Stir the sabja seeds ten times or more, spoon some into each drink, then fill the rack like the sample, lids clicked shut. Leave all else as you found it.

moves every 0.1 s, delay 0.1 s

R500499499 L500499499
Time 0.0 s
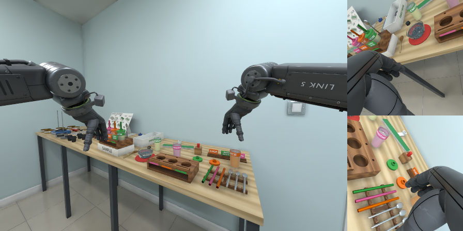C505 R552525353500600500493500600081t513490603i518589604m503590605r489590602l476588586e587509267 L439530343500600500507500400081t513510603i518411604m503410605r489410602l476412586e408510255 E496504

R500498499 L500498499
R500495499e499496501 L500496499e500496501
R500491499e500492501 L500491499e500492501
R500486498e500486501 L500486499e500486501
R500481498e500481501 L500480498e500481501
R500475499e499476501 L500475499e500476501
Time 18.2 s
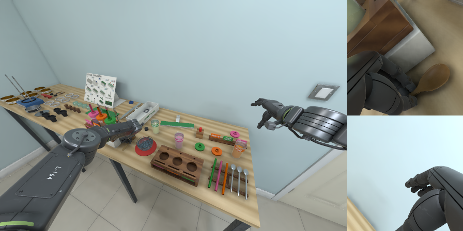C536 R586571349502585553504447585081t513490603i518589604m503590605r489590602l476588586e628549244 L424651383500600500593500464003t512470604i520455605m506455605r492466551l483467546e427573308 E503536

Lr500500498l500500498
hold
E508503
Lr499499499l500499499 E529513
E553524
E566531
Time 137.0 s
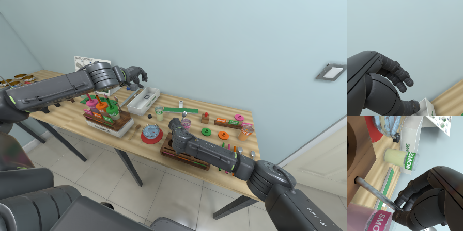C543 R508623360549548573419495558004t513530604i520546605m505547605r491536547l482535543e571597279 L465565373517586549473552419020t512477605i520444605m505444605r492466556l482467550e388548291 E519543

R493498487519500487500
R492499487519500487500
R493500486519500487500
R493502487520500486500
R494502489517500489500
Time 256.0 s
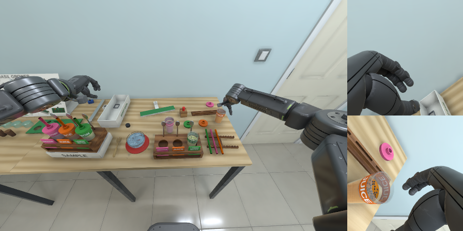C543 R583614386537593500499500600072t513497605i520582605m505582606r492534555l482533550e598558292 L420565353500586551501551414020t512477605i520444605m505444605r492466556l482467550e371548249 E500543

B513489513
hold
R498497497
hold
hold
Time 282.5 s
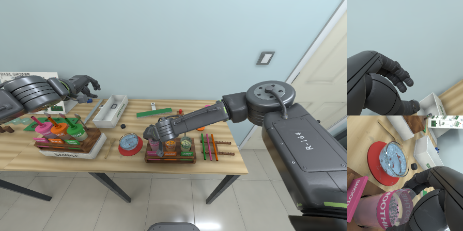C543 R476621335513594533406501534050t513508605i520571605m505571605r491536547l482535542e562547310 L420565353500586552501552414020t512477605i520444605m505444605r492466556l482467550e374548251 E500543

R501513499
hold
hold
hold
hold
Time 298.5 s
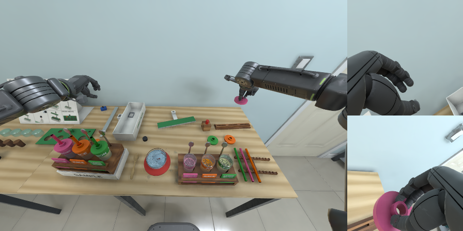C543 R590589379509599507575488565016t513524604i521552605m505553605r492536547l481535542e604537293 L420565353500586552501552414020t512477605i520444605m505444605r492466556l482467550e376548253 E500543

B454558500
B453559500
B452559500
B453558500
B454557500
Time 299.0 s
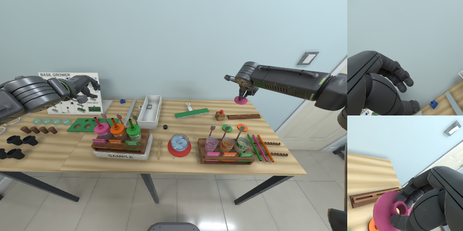C543 R590589379509599507575488565016t513524604i521552605m505553605r492536547l481535542e605537294 L420565353500586552501552414020t512477605i520444605m505444605r492466556l482467550e377548253 E500543

B455556500
B457554499
B460551499
B463547500
B466542500
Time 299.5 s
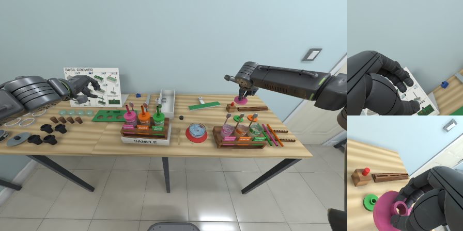C543 R590588379509599508575488565016t513524604i521552605m505553605r492536547l481535542e604537294 L420565353500586552501552414020t512477605i520444605m505444605r492466556l482467550e376548253 E500543

B469537500
B474533500
B478527500
B483521500
B488515500
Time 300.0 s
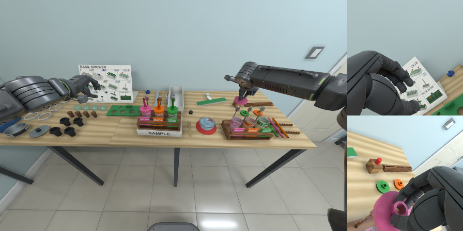C543 R590588379509599508575488565016t513524604i521552605m505553605r492536547l481535542e602537292 L420565354501586552501552414020t512477605i520444605m505444605r492466556l482467550e374548252 E500543

B493509500
hold
hold
hold
hold
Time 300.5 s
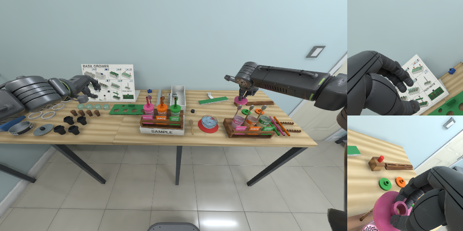C543 R590589379509599507575488565016t513524604i521552605m505553605r492536547l481535542e601537292 L420565353500586552501552414020t512477605i520444605m505444605r492466556l482467550e373548251 E500543

hold
R500501482e507493491
R502506467e517492481
R507516453e526496473
R511525453
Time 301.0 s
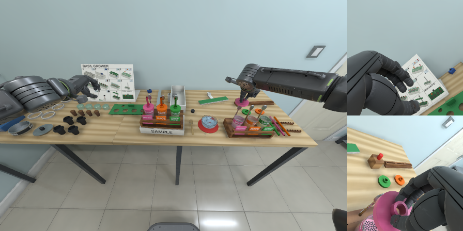C543 R591590372509599508575488565016t513524604i521552605m505553605r492536547l481535542e606535287 L420565353500586552501552414020t512477605i520444605m505444605r492466556l482467550e374548251 E500543

R515536476
R517543504
R516542524
R513536529
R508523521
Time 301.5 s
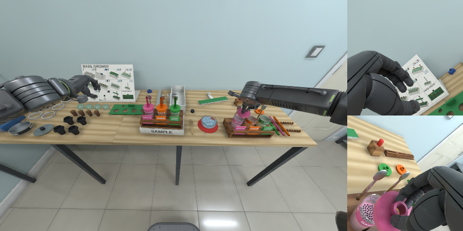C543 R596604370509599507576488565016t513524604i521552605m505553605r492536547l481535542e609540286 L420565353500586552501552414020t512477605i520444605m505444605r492466556l482467550e373548251 E500543

hold
hold
hold
R501499499501500500500
hold
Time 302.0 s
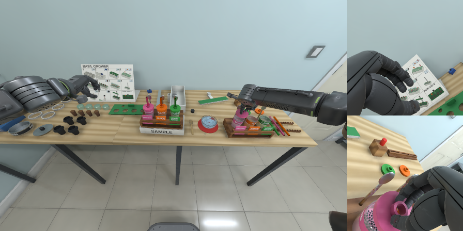C543 R597608374509599508575488565016t513524604i521552605m505553605r492536547l481535542e606543289 L420565353500586552501552414020t512477605i520444605m505444605r492466556l482467550e373548251 E500543

hold
R500500499
R500505499503500497500
R500516498508501492500
R500523498510500490500
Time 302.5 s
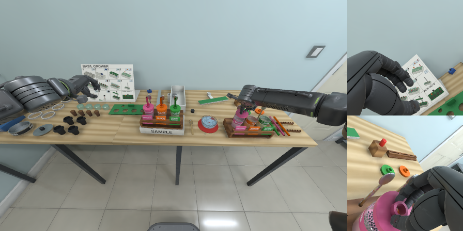C543 R598610374512599511575484564016t513524604i521552605m505553605r492536547l481535542e606544289 L420565353500586552501552414020t512477605i520444605m505444605r492466556l482467550e373548251 E500543

R499523498
R500516499505500496500
R502508500
R504503501501500500500
R505501502499500502500
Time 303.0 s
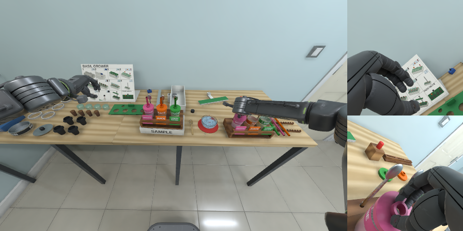C543 R598616374518597518574474562016t513524604i521552605m505553605r492536547l481535542e605548290 L420565353500586552501552414020t512477605i520444605m505444605r492466556l482467550e373548251 E500543

R505501503496500505500
R505503503492500509500
R505503503490500512500
R504504502490500512500t500514496i497490497m500494498r500501500
R503503501492500511500
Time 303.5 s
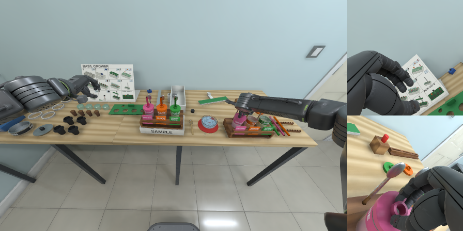C543 R600617376509599509576487564016t513524604i521552605m505552605r492536547l481535542e605548291 L420565353500586552501552414020t512477605i520444605m505444605r492466556l482467550e373548251 E500543

R502503500494500508500
hold
hold
hold
hold
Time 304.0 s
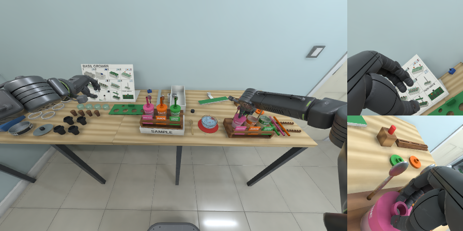C543 R600618376500600503576498564016t513524604i519552606m505553605r492536547l481535542e605549291 L420565353500586552501552414020t512477605i520444605m505444605r492466556l482467550e374548251 E500543

R500502498
R500504499
R500506499
R501508499
hold
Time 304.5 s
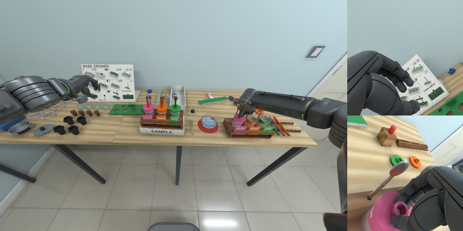C543 R600618376500600503577498564016t513524604i519552606m505553605r492536547l481535542e605549292 L420565353500586552501552414020t512477605i520444605m505444605r492466556l482467550e374548251 E500543

R501509499
R501509499499500500500
R502509499i499492497m500493497
R502510499
hold
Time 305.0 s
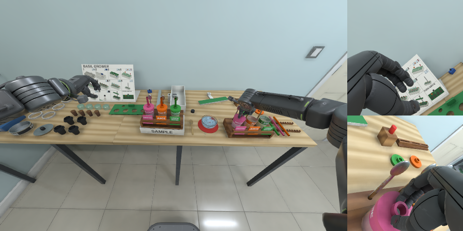C543 R600619377500600503577499564016t513524604i520552605m505553605r492536547l481535542e605550292 L420565354500586552501552414020t512477605i520444605m505444605r492466556l482467550e374548252 E500543

hold
R502503500500500500500t501511497i499494498m500494498
R502505499t500504499i500498499m500498499
R501504499t500499500i500501500m500501500
R501503498t500499500i500502500m500502500
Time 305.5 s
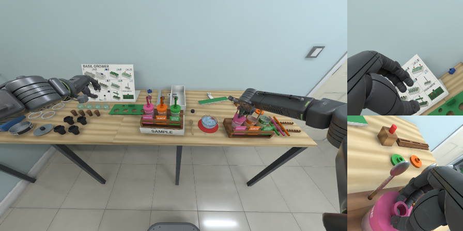C543 R600618377499600502577499564017t513523604i520553605m505553605r492536547l481535542e605550292 L420565354500586552501552414020t512477605i520444605m505444605r492466556l482467550e374548252 E500543

R501502498500500499500t500498500i500502500m500502500
R501501499t500497500i500503500m500503500
R501500499t500493500i500508500m500507500r500499501l500500501
R501497499t500490501i500511501m500511501l501498502
R501493498t500489501i499511500m500508501r500498505l500499503
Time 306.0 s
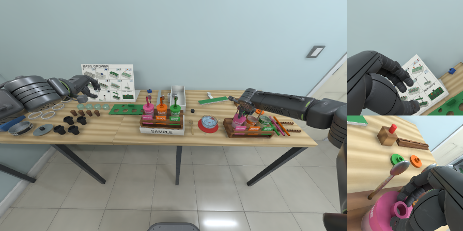C543 R600618376500600502577499564030t513518604i520561605m505560605r492536548l482535543e605549291 L420565353500586552501552414020t512477605i520444605m505444605r492466556l482467550e373548251 E500543

R500489498t500491501m500505501r500499503l501498505
R500490498t500499500i500501500m500501500r500499506
Rt500503500i501497500m500499500l500500503
R500497499t500504500l500500502
Ri500498500r500500502
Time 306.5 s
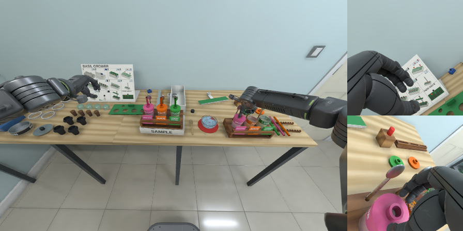C543 R600616376500600502577499564039t513513605i520565605m505564605r492534554l482533548e606548291 L420565353500586552501552414020t512477605i520444605m505444605r492466556l482467550e373548251 E500543

Rl500500501
hold
R500493498500499500500t500498500i500503500m500503500
R500482497500497500500
R499472494500493500500
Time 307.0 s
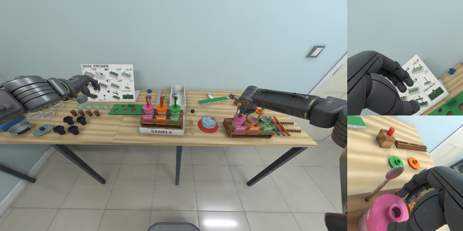C543 R599614376500600502576499565040t513513605i520566605m505566605r492534556l482533550e606548290 L420565353500586552501552414020t512477605i520444605m505444605r492466556l482467550e373548251 E500543

R498466491499488500500
R496465487499483500500t500499500e515485481
R496464485499480500500e516485479
R496466485499479500500
R496470486499481500500
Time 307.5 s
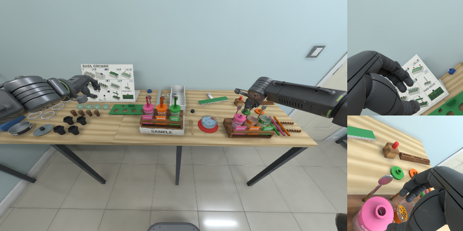C543 R598602372500600501563499578042t513512605i520566605m505567605r492534556l482533550e611543284 L420565353500586552501552414020t512477605i520444605m505444605r492466556l482467550e373548251 E500543

R497477490499486500500
R498486494
hold
hold
hold
